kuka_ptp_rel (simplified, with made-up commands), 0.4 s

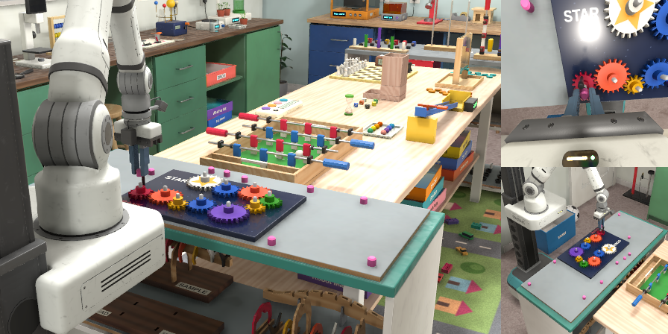R joints -26 34 120 0 26 25, 466 197 97, 0 0 -100, 0 -100 0, 17. Torso joints 535. Base. Camera -703 -770 637, 82 46 -34, 49 -87 0

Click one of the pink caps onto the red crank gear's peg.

PTP_REL {A1 0.02, A2 0.92, A3 -0.11, A4 0.02, A5 -0.78, A6 -0.05}
GRIP(0.1)
